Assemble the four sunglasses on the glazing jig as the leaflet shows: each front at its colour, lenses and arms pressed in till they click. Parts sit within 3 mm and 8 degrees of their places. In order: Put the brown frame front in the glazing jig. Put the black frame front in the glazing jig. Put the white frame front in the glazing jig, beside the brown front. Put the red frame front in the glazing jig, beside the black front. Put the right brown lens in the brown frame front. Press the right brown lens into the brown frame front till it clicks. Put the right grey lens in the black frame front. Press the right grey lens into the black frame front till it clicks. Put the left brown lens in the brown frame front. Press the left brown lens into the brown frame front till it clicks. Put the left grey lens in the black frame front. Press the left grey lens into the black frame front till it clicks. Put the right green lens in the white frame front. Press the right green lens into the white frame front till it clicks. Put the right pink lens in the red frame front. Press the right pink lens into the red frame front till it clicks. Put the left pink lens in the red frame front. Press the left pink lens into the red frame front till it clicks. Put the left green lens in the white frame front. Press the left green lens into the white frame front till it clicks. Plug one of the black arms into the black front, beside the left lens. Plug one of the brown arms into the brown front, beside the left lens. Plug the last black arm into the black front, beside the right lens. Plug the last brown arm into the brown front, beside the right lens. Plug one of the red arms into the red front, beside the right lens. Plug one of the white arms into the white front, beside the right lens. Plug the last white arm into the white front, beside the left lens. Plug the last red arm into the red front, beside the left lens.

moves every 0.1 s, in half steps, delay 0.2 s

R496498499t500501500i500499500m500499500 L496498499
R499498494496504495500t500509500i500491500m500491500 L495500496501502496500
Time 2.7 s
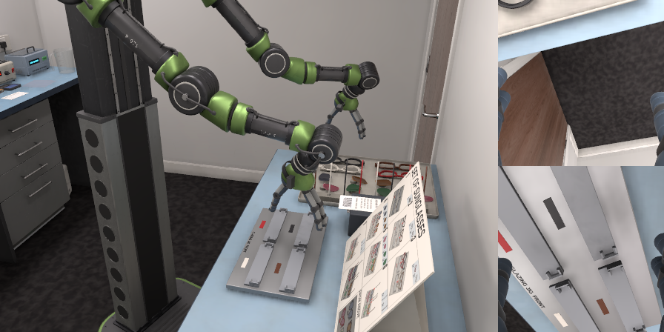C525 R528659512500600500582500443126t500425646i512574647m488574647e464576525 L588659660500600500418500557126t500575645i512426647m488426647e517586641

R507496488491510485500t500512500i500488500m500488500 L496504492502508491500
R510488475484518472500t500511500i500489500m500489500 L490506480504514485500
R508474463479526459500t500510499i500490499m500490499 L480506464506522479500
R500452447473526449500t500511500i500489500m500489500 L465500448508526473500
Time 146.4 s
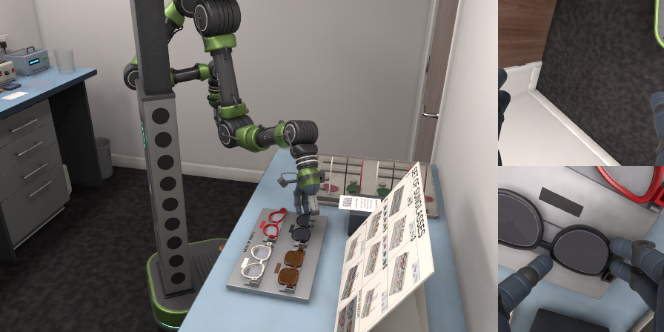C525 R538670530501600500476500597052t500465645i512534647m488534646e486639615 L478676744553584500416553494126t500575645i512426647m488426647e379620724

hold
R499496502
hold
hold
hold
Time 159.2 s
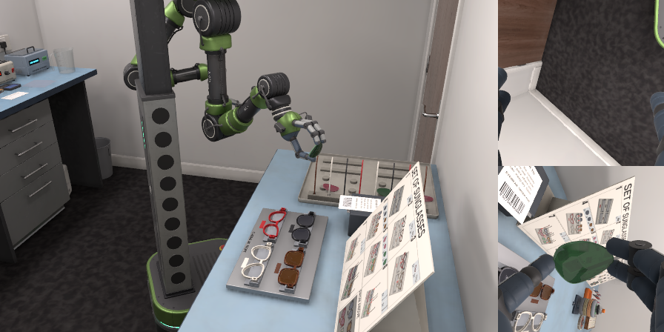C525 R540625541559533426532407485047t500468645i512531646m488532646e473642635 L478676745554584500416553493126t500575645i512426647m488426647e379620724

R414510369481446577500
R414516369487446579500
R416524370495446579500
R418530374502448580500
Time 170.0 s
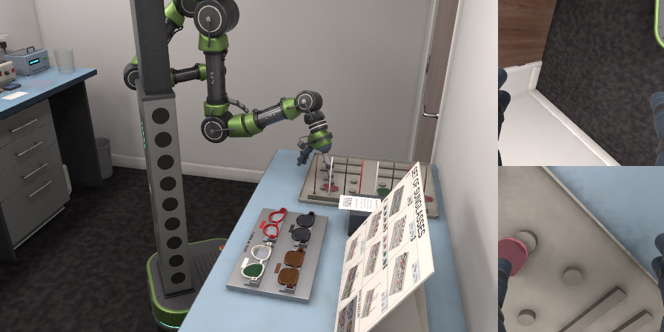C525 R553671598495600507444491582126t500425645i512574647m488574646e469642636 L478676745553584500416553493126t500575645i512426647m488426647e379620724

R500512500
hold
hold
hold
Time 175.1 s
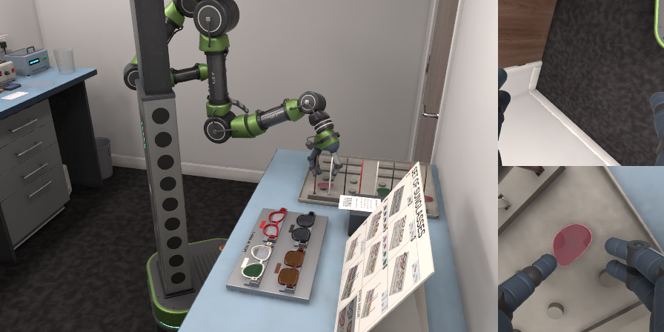C525 R558668588498600491435505576045t500469645i512530647m488531647e472642635 L478676745553584500416553493126t500575645i512426647m488426647e379620724

R495502486
R496502489
hold
R498500496
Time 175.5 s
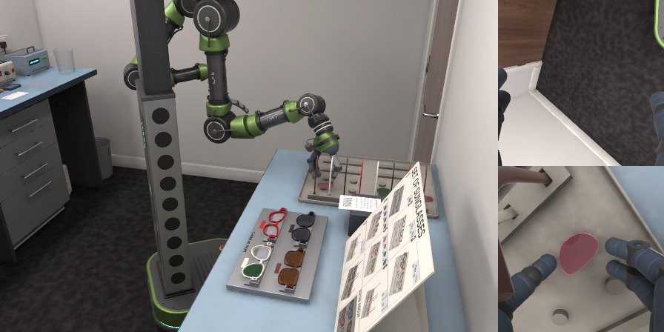C525 R558669585498600491435505576045t500469645i512530647m488531647e472642635 L478676745553584500416553493126t500575645i512426647m488426647e379620724

hold
hold
hold
R500508500503500500500
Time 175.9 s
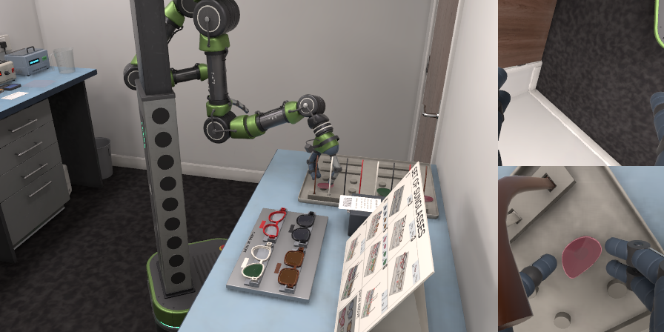C525 R558669585498600491435506576045t500469645i512530647m488531647e472642635 L478676745553584500416553493126t500575645i512426647m488426647e379620724

R503516500506498499500
R504524498507498498500
R502528497507498498500
R501528498
R500522500
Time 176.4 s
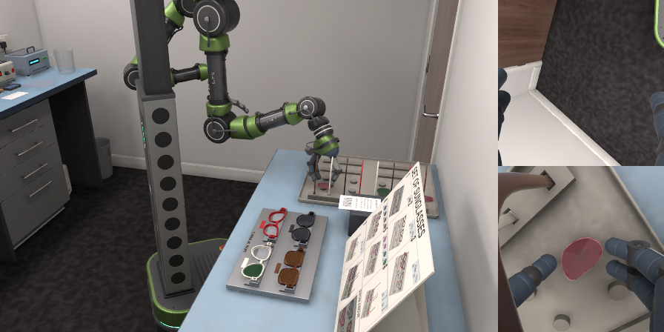C525 R558672585498600493435504576045t500469645i512530647m488531647e472642635 L478676745553584500416553493126t500575645i512426647m488426647e379620724

R498514499
hold
hold
hold
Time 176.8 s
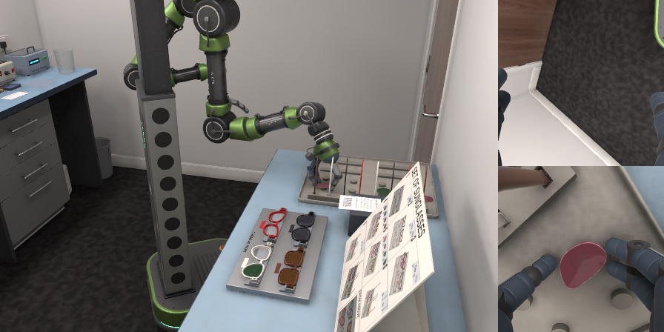C525 R558675584499600495435503576045t500469645i512530647m488531647e472642635 L478676745553584500416553493126t500575645i512426647m488426647e379620724

hold
Rt500505500i500495500m500495500
hold
Ri500495500m500495500
Rt500504500i500495500m500495500
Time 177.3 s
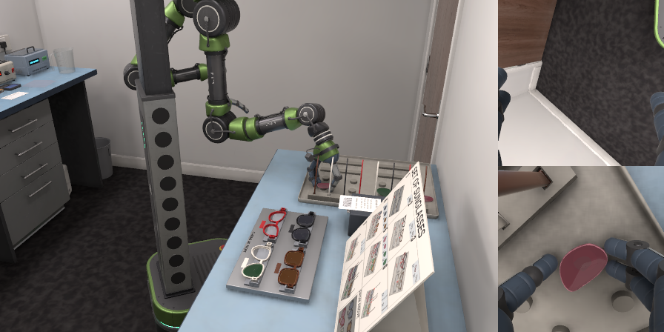C525 R558675584499600495435503576038t500472645i512527647m488528647e472642635 L478676745553584500416553493126t500575645i512426647m488426647e379620724

Rt500499500i500495500m500495500
Rt500502500i500499500m500499500
Rt500504499i500498499m500498499
Ri500499499m500499499
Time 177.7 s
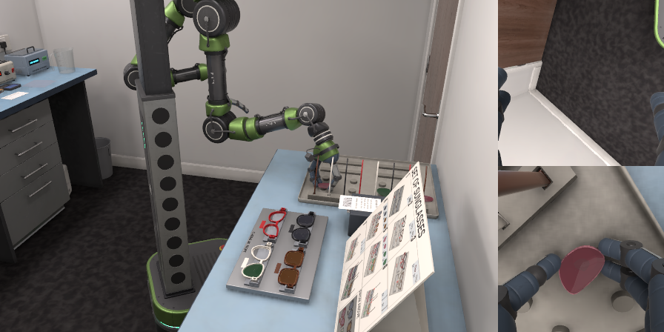C525 R558675584499600495435503576035t500472646i512524647m488525647e472642635 L478676745553584500416553493126t500575645i512426647m488426647e379620724

R499496502t500505499i500497499m500497499
R499492502
R500482503
R500470503
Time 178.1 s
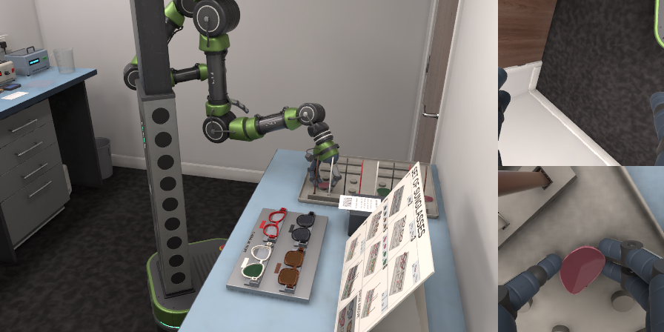C525 R558675584499600495435503576034t500474645i512524647m488526646e472642635 L478676745553584500416553493126t500575645i512426647m488426647e379620724

R500468503t500504499m500496499
R499476502
hold
hold
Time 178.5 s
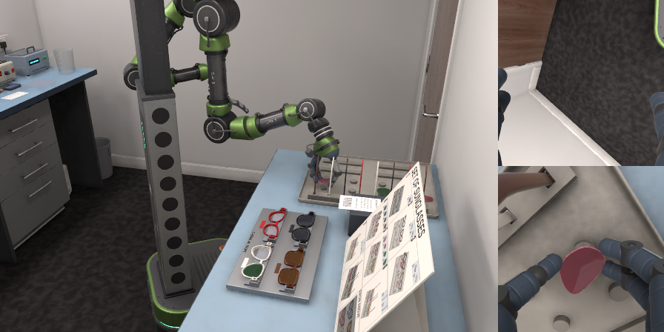C525 R558671585499600495435503576034t500474645i512524647m488525646e473642634 L478676745553584500416553493126t500575645i512426647m488426647e379620724

hold
hold
R505494519
R508488542
R504476571500508500500
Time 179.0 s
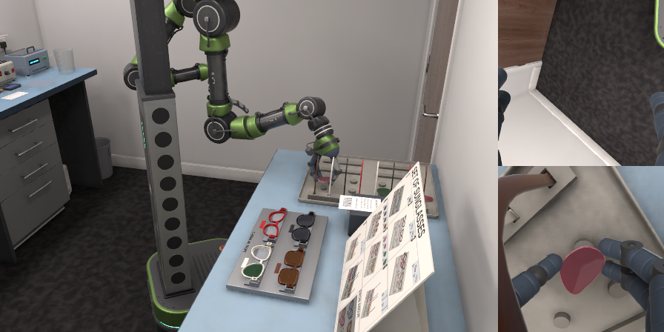C525 R558670585499600495435503576034t500474645i512524647m488525646e473642634 L478676745553584500416553493126t500575645i512426647m488426647e379620724

R484468586501518498500
R437466562503536500500
R387466522503550500500
R353470478503560500500
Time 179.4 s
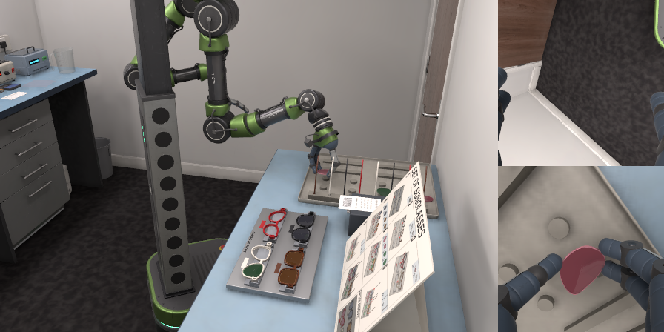C525 R556666596499600495441503581034t500474645i512524647m488525646e470642635 L478677745553585500416553493126t500575645i512426647m488426647e379620724

R341472448503564500500
R345474426503568500500
R353476409502568501500
R365478391502570501500
